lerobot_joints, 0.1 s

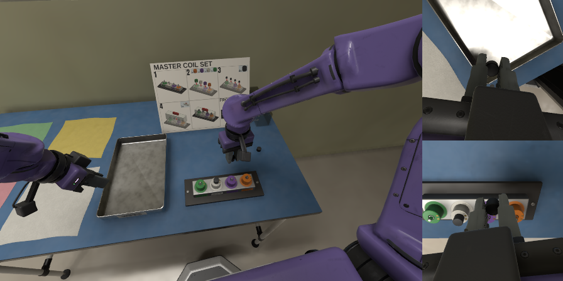R joints 153 10 20 117 -14 -49 41, 438 -158 113, 1 0 -100, 11 -99 0, 18. L joints 169 -15 -14 133 66 -49 -83, 415 246 154, 22 -22 -95, -71 -71 0, 18. Torso joints 742. Base. Head -12 50. Camera 125 -16 603, 63 -13 -77, -21 -98 0
{"right_j1.pos": 152.8, "right_j2.pos": 9.9, "right_j3.pos": 20.2, "right_j4.pos": 117.4, "right_j5.pos": -13.8, "right_j6.pos": -49.1, "right_j7.pos": 40.8, "right_grip.pos": 20, "left_j1.pos": 169.4, "left_j2.pos": -15.3, "left_j3.pos": -13.9, "left_j4.pos": 132.9, "left_j5.pos": 65.5, "left_j6.pos": -48.7, "left_j7.pos": -83.1, "left_grip.pos": 19, "t1.pos": 741.7, "forward.pos": 0.0, "left.pos": 0.0, "turn_left.pos": 0.0, "pan.pos": -12.1, "tilt.pos": 50.0}

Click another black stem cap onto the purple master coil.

{"right_j1.pos": 157.5, "right_j2.pos": 8.8, "right_j3.pos": 21.6, "right_j4.pos": 125.7, "right_j5.pos": -13.9, "right_j6.pos": -44.8, "right_j7.pos": 42.8, "right_grip.pos": 0, "left_j1.pos": 169.5, "left_j2.pos": -15.3, "left_j3.pos": -13.9, "left_j4.pos": 132.9, "left_j5.pos": 65.6, "left_j6.pos": -48.7, "left_j7.pos": -83.1, "left_grip.pos": 0, "t1.pos": 741.7, "forward.pos": 0.0, "left.pos": 0.0, "turn_left.pos": 0.0, "pan.pos": -12.1, "tilt.pos": 50.0}
